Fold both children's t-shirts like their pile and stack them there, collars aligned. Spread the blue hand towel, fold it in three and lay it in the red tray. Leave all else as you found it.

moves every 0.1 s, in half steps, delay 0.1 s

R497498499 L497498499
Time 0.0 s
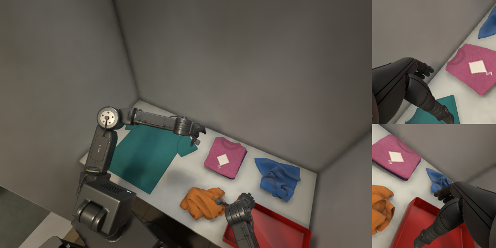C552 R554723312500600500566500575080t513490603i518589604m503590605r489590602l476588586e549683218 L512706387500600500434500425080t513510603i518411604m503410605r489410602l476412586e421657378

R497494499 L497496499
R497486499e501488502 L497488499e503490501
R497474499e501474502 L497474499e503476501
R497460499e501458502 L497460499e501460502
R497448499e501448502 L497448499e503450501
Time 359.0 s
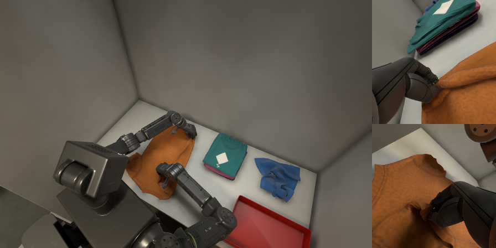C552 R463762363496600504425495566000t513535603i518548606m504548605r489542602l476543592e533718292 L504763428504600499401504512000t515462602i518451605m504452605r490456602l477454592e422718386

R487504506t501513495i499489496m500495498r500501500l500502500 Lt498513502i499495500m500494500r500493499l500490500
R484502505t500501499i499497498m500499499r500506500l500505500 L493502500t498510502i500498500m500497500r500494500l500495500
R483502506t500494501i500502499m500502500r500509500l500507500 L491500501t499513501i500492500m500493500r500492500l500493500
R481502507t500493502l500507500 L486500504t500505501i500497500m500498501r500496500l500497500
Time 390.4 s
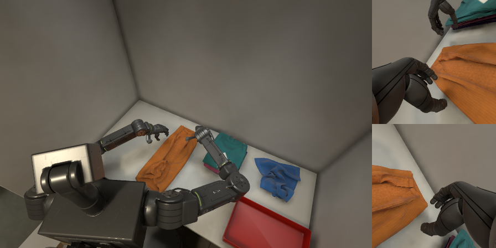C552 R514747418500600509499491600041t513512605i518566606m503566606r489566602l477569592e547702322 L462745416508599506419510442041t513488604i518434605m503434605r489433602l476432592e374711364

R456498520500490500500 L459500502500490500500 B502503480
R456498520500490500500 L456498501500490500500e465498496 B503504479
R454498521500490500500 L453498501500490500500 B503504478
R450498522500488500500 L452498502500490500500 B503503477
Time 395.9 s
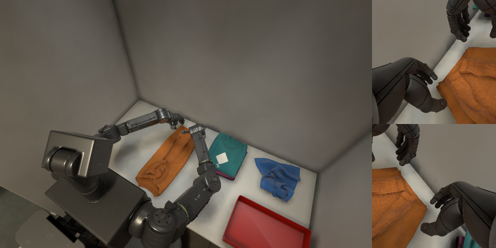C552 R514753428501600505524495597041t513512605i518566606m503566606r489566602l477569592e519709328 L485753444504600503428505431041t513488604i518434605m503434605r489433602l476432592e397710395

hold
R499500498
hold
hold
hold
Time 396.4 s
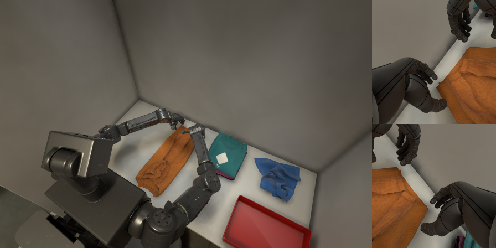C552 R514754428501600505524495597041t513512605i518566606m503566606r489566602l477569592e519709328 L485754445504600503428505431041t513488604i518434605m503434605r489433602l476432592e398711395

hold
R502498496 L500498496
hold
hold
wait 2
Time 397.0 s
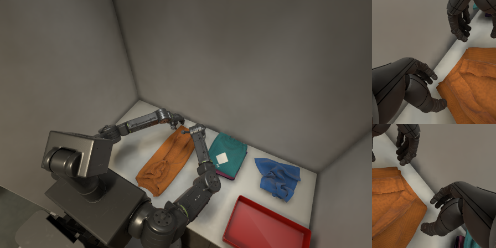C552 R514754428501600505524495597041t513512605i518566606m503566606r489566602l477569592e519709328 L485754444504600503428505431041t513488604i518434605m503434605r489433602l476432592e398711395

R498508504499496498500t500501500i500499500m500499500r500499500l500499500 L503508505501502502500t500499500i500501500m500501500r500501500
R496518509497492499500t500503500i500498500m500498500r500498500 L509518511499504503500t500497500i500503500m500502500r500503500l500501500
R495532515496488500500t500505499i500497499m500498499l500497500 L515532517498508504500t500494500l501502500
R496540517496486500500t500502500i500499500l500500499 L514540519497508502500t500498500l500501500
R497540514m500499500l500499500 L511540514498506501500t500495500i500503500m500502500l500501500
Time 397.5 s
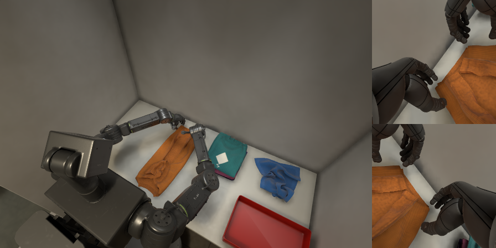C552 R514756429501600504522496598038t513514605i518565606m504565606r489565602l477568592e517708330 L486756445503600503427504432038t513486604i518435605m503435605r489435602l476433592e401710395

R496536509500494500500 L505538508t500501500i499500500m500501500
R497532502l500499500 L501532502t500502500i500499500
R496528500 L500528500
R499520498 L501520497
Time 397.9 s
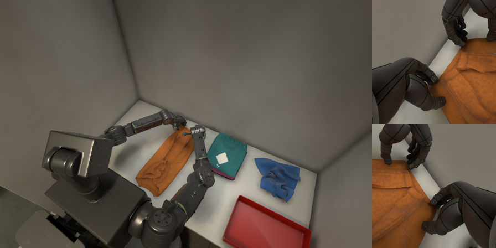C552 R513764432500600502516497599036t513515604i518564606m504563605r489564602l477566592e512708333 L488764448502600501425502434034t513484604i517437605m503437605r489436602l477434592e406710393

R499514498 L501514497
Rm500501500
hold
Rt500499500
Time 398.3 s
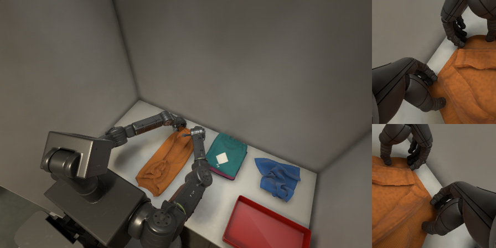C552 R513766432501600503516497599035t512515604i518564606m504563605r489564602l477566592e511708334 L488766448502600502425503434035t512484604i518436605m503437605r489436602l477434592e407711393

Ri499499499
Rt501499500 Lt501501501
Li500501500
hold
Lt502502501
hold
Rt501502500r500496500l500496500 L496506498t501500500r500501500l500501500
R500506493t501508499i500497500m500498499r500494500l500494500 L495506496t501500500
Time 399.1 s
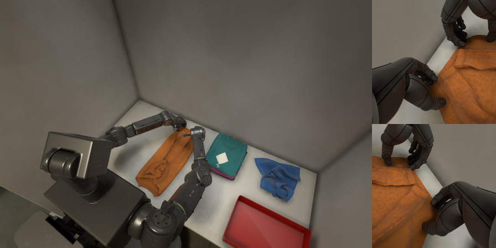C552 R513766432501600503516497599036t512515604i517563605m504564605r489564602l477566592e510708334 L488766448502600502425502434035t512485605i518437605m503437605r489436602l477434592e408711393

R499506491t502515497i500493499m500496499 L494506494t501496499i500501500m500501500r500505500l500504500
R500506488t502522495i500489499m500494499 L493506493t501489498i500505499m500503499r500506500l500506500
R499504491t502518495i500490498m500494499r500498500l500498500 L493506493t502482496i500510498m500505499
R499504491t501513496i500492498m500494499r500496500l500496500 L492504495t502479494i499511498m500506499r500503500
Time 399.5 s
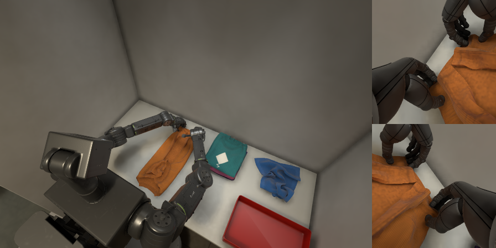C552 R513766431501600503516497599013t514531601i517555604m504559604r489559602l477560592e511709333 L487766448502600502425502434026t512478603i518440605m503439605r489441602l476439592e406711393

R498502489t501508498i500493499m500494500r500495500l500495500 L494502494t502484495i499509498m500505499r500503500l500503500
R500502488t500504499r500495500l500496500 L493502493t501490497i500508499m500505500r500504500l500504500
R499502487t500506499i500493499m500495500r500496500l500496500 L493500493i500507499m500504500r500504500l501505500
R500502488r500496500l500496500 L493500493t500494498i500508498m501504499r500504500
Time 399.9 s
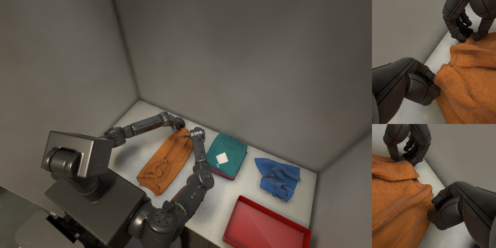C552 R513766430500600503516497599004t514536600i517552604m504554604r489553602l477555592e513710332 L487767447502600502425503434004t514462600i517447604m503445604r489445602l476443592e405712393

R500502488t500508498i500492498m500495499r500497500l500496500 L491502494t500493497i500509497m501505499r500504500l500504500
R500502488t500507498r500497500 L491502494
R500502488t501509496i500491497m500495499r500497500l500498500 L491500494t500493497
R500504488i499490497m500494499l500498500 L491500494t500492497i499509497r500501500l500501500
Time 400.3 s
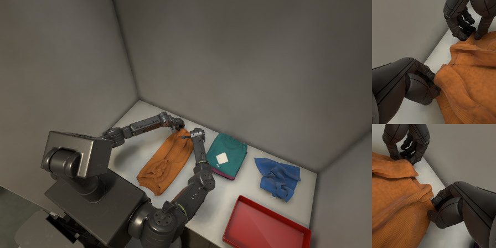C552 R512766429501600503516497599002t514537601i518552605m503552604r489549602l477551592e514711330 L486766446502600502425503434001t514462600i518447604m504448604r489449602l477448592e403713393

R500504488t501510496 Li499510498m500503499r500501500l500501500
R500504488 L494502494m500504499r500502500e495496503
Rt501511495i500489496m500494498r500499500l500499500 L494502494t500492497l500502500
Ri500488496r500498500l500498500 Lt501491497i499511497m500505499r500502500
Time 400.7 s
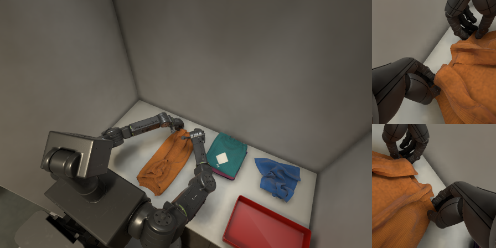C552 R512766428500600503516497599001t514537601i517552605m503551605r489547602l477549592e515712329 L485766445502600502425503434001t514462600i518448605m504448604r489451602l476449592e402713393

Rt501512495 Lt501490496
R501504494 Lt501489495i500512496m500505498r500502500l500502500
Lm500506498
hold
R501504494m501493498 L496502498i499512496
Lr500501500
Ri499487496 Lt500488495
Rr500499500 Ll501501500
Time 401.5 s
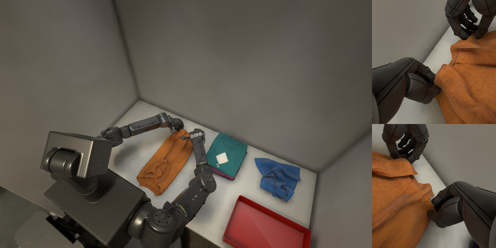C552 R512766427500600503516497599001t514537602i518552605m504550605r489545602l477547592e515712329 L485766445503600502425503434000t515462601i518448605m504449605r489454602l476452592e401713393

Rt501513494l500499500 Li499513496
Rm500493497 Lm500506498
Ri500487495
Lr500501500
Lt501487494i499514495m500507497l500501500
R501502494 L497502499
R501498494 L496498498
R500490493 L495488496
R499478491 L494478494
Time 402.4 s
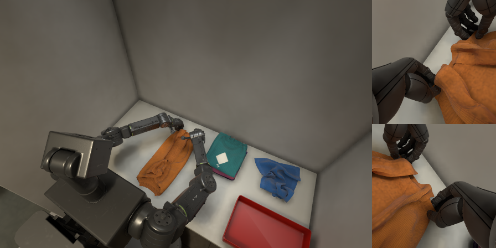C552 R512766427500600503516497599001t515537602i518551605m504550605r489545602l476546592e515712329 L485766445503600502425503434000t514462602i518448606m503450605r489455602l477454592e401713393

R495466489 L493466493
R493456485502500499500 L493456488502500499500
R491448482506500499500e527492483 L489446483505500497500
R490442476509500499500 L486440478507500493500
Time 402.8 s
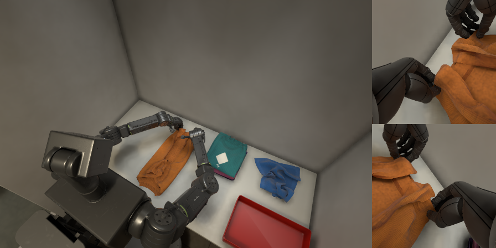C552 R511761426501600503516497599001t514537602i518551605m504549605r489545602l476546592e517712327 L484762444502600502425503434000t514462602i518448606m503450605r489455602l477454592e398712394

R489442474511500498500 L485440476508500490500
R489448474511500498500 L485448476506500491500
R491462482509500499500 L488462481506500494500
R495478489
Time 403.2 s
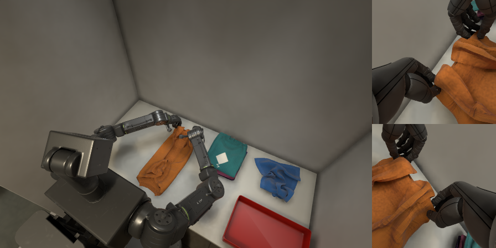C552 R510752422502600509516491598001t514537602i518551605m504549605r489545602l476546592e523711322 L482752441507600506425509435000t514462602i518448606m503450605r489455602l477454592e391712395

hold
L499498498
hold
hold
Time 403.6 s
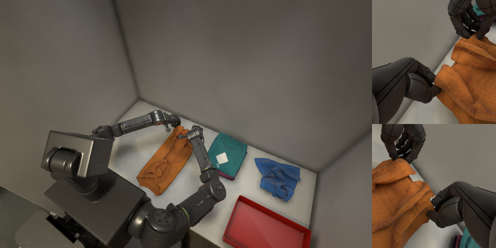C552 R509749421502599511516489598001t514537602i518551605m504549605r489545602l476546592e524711320 L481749440508599508425511435000t514462602i518448606m503450605r489455602l477454592e389712395

R497490492502500499500 L495488492501502497500
R493478485504500500500 L490478485502500496500
R486464478508500497500 L483464477504500495500
R481454469509500499500 L479454471506500494500
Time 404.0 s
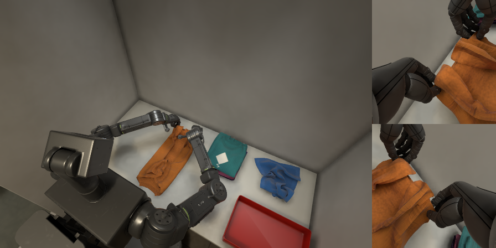C552 R509748421502599512516488598001t514537602i518551605m504549605r489545602l476546592e525712320 L481748439509599508425512435000t514462602i518448606m503450605r489455602l477454592e388712395

R477448467511500498500 L474448467507500493500
R479448466511500498500 L476448465506500491500
R480454472 L479456471506500494500
R486466478506500499500 L483466477504500495500
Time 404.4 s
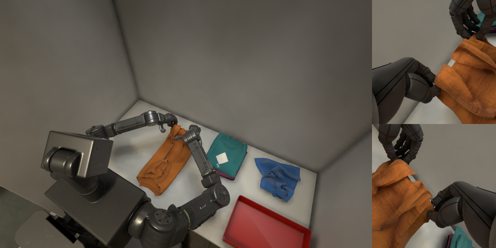C552 R505740416503598518515482597000t515537602i518551605m504549605r489545602l476546592e528712316 L477740434513598512426518435000t514462602i518448606m503450605r489455602l477454592e381712395

R492480486 L490478485
hold
L498496497
hold
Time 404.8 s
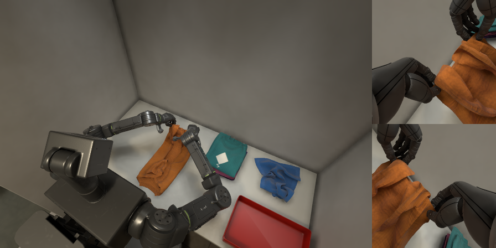C552 R503735414504598520515479597000t515537602i518551605m504549605r489545602l476546592e529712314 L475735431515598514426521436000t514462602i518448606m503450605r489455602l477454592e378711395

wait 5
B494500500
B482500500
B467500499
B454500499
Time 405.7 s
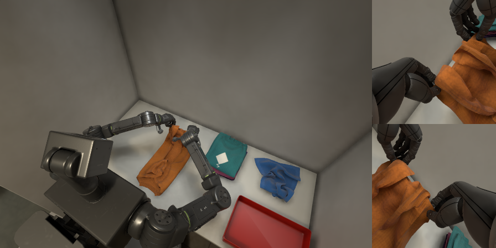C552 R503736413503598520515480597000t515537602i518551605m504549605r489545602l476546592e527712311 L475736430515598513426520436000t514462602i518448606m503450605r489455602l477454592e377711392

R495492489 B445500499
B440500499
B438500499
B439500499
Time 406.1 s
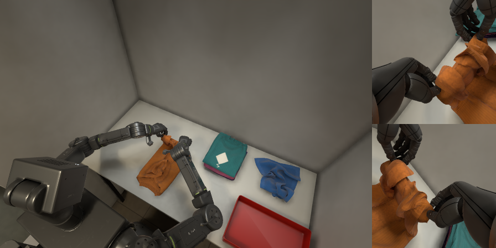C552 R492735394504598521516479597000t515537602i518551605m504549605r489545602l476546592e516712292 L464735412516598514426521436000t514462602i518448606m503450605r489455602l477454592e365711374

B444500499
B453500499
B464500499
B477500500
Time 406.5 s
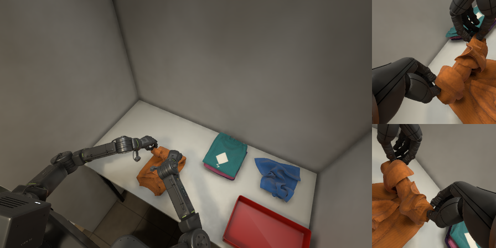C552 R479735370504598521516479596000t515537602i518551605m504549605r489545602l476546592e504712271 L451735388516598514426521436000t514462602i518448606m503450605r489455602l477454592e354711353

hold
hold
hold
hold
